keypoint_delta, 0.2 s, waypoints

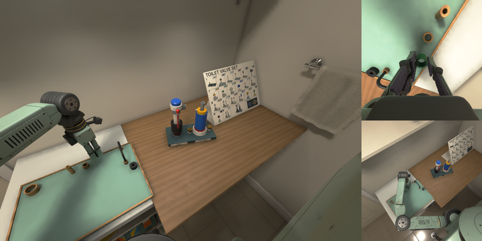R -366 476 355, -1 100 0, -85 -1 53, 25. Base. Camera 1341, 0 64 76, 100 0 0

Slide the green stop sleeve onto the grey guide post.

R534468514497499501505499497
